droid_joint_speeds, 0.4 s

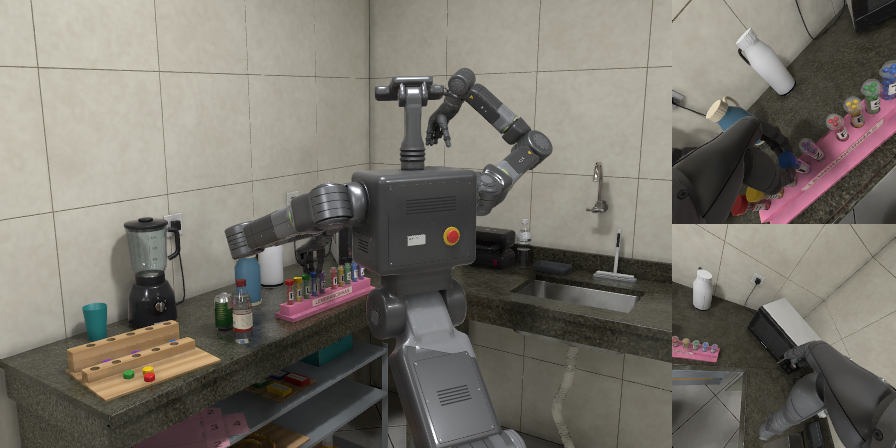R joints 126 64 -72 102 -88 106 -142, 392 -330 539, 0 0 -100, 100 0 0, 96, tips 15 -12 123, 21 106 124, 4 106 125, -13 107 122, -28 104 102. L joints 65 31 -80 111 31 -96 90, 467 94 124, 0 0 -100, -96 -28 0, 19, tips 15 -30 124, 24 -63 125, 6 -64 124, -10 -43 56, -22 -42 51. Torso joints 330. Base. Camera -1383 804 681, 90 -39 -19, -40 -92 -1

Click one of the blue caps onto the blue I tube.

[0.00, 0.00, 0.00, 0.00, 0.00, 0.00, 0.00, 0.00, 0.000, 0.000, 0.000, 0.000, 0.000, 0.000, 0.000, 0.000, 0.000, 0.000, 0.000, 0.000, 0.000, 0.000, 0.000, -0.01, 0.00, -0.01, 0.00, -0.01, 0.01, 0.00, 0.76, -0.004, 0.041, 0.011, 0.002, -0.026, 0.006, 0.000, -0.022, 0.005, 0.000, 0.000, 0.000, 0.000, 0.000, 0.000, 0.000, 0.000, 0.000, 0.000]
